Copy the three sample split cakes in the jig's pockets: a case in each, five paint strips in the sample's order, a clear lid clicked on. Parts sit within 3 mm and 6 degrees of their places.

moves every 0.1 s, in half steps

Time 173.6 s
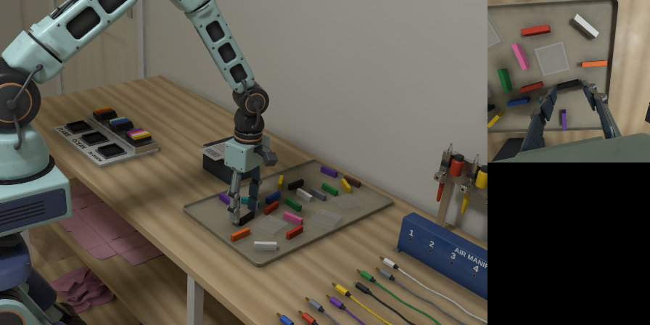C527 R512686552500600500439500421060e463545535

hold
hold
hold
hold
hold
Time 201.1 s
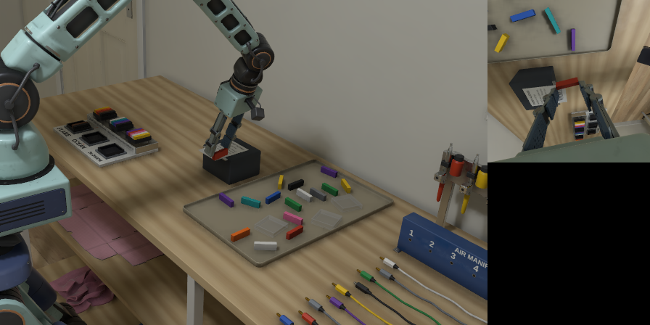C527 R495662589473593523436500423049e460540533

R408500564500504500500
R410498562
R410500564502504500500
R410500566
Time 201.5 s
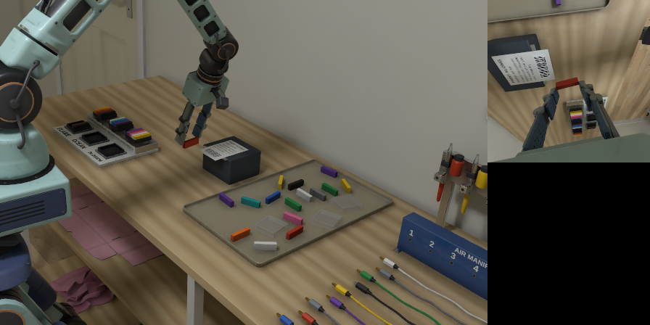C527 R473662606474594524434500425049e452536539

R410500564500504500500e456492536
R410498564500504502500e454494538
R408498564500504502500
R410500564500504500500
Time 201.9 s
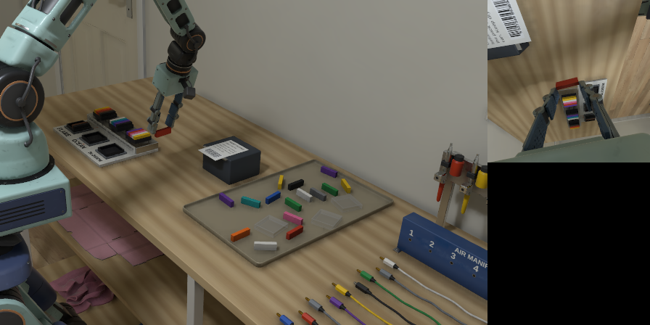C527 R453662620474594524431500427049e443535547

R408500564502504500500
R408500564502504500500
R410500564500504500500
R410500562500504500500
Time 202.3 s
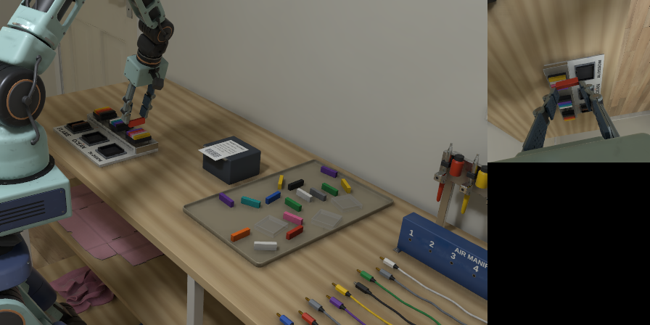C527 R433662634475594525429500429049e433537556

R408500564502504500500
R408498564502504500500
R410498564500504502500e440520538
R410500564502504500500
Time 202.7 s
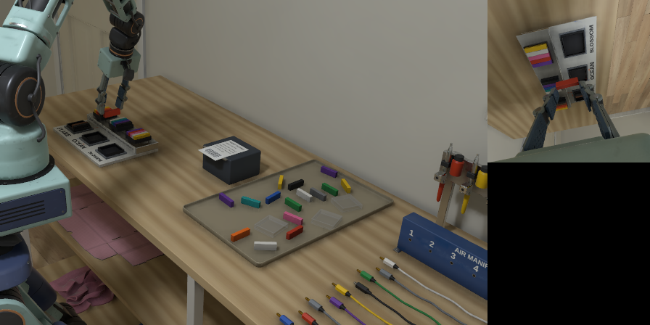C527 R416662647476594525427500431049e421541564

R408500564502504500500
R410504562502504500500
R414520560
R420538556502504500500
